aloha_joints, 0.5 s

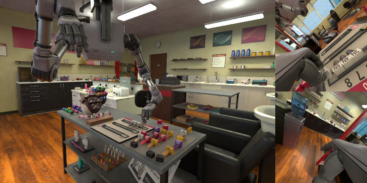R joints 39 21 114 -151 109 -166, 541 -209 504, 6 12 -99, 100 3 7, 96, tips 15 -12 123, 26 105 124, 5 106 125, -16 106 122, -40 102 103. L joints -42 36 111 87 -46 -94, 185 272 76, 18 -20 -96, -32 91 -25, 11, tips 15 -32 124, 21 -59 125, 5 -58 125, -12 -43 56, -28 -40 51. Torso joints 603. Base. Camera 1115 -271 431, -88 45 -13, 45 89 1
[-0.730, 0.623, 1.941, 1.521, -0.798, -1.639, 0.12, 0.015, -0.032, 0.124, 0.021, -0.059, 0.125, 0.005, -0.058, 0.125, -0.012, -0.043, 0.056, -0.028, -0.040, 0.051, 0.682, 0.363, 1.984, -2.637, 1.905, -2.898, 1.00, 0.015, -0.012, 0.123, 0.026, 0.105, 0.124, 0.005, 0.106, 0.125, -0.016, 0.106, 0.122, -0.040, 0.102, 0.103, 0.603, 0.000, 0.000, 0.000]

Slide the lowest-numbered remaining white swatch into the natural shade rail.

[-0.689, 0.586, 1.881, 1.524, -0.856, -1.688, 0.00, 0.017, -0.051, 0.117, 0.021, -0.048, 0.121, 0.005, -0.049, 0.121, -0.012, -0.043, 0.056, -0.027, -0.040, 0.051, 0.682, 0.363, 1.984, -2.635, 1.904, -2.898, 1.00, 0.015, -0.012, 0.123, 0.026, 0.105, 0.124, 0.005, 0.106, 0.125, -0.016, 0.106, 0.122, -0.040, 0.102, 0.103, 0.603, 0.000, 0.000, 0.000]
